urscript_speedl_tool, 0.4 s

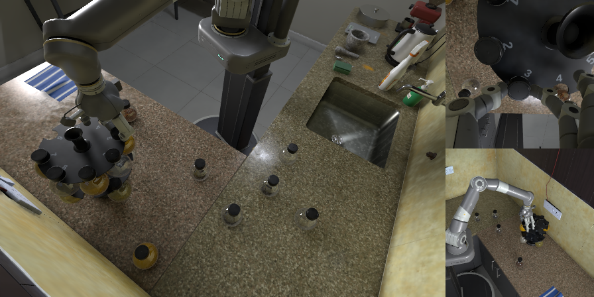R -258 577 421, 2 100 3, -82 0 57, 33, tips 0 -31 175, 30 95 176, 0 25 178, -30 95 176. Camera 840, 8 83 55, 100 -10 0

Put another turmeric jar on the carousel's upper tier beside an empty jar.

speedl(in_tool([0.050, -0.060, -0.002, 0.02, 0.01, 0.66]), a=5)
rq_move(225)
set_thumb([0.000, 0.000, 0.000])
set_index([0.000, 0.000, 0.000])
set_middle([0.000, 0.000, 0.000])
set_ring([0.000, 0.000, 0.000])
